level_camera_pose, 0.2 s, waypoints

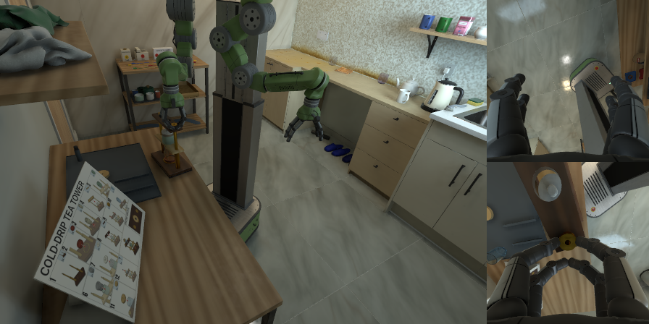R -258 533 1012, 0 100 0, 94 0 33, 21, tips 18 -18 146, 18 19 146, -18 6 142, -18 -6 142. L 302 555 1021, 0 100 0, -99 0 -16, 126, tips 18 74 147, 18 -74 147, -18 -74 147, -18 74 147. Base. Camera 791, 4 57 82, 100 -7 0
R435633503500600500594500533021t500500500i500500500m500500500r500500500 L576639505500600500401500484126t500500500i500500500m500500500r500500500 B500500500

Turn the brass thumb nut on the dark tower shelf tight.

R433633503500600501599501484006t500511496i500484494m500495498r500505498 L575639505
